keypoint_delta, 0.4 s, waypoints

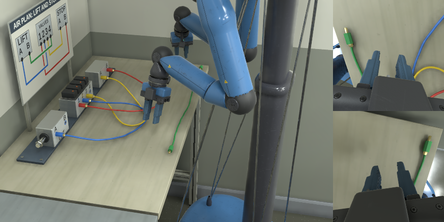R 66 833 1972, 0 95 30, 99 -5 16, 32. L -56 833 1401, -18 96 -23, -83 -2 55, 32. Base. Camera 925, 0 50 87, 100 0 0

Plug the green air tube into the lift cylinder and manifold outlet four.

R577516527533501515532498477 L564517460521501468536498503 B500500500
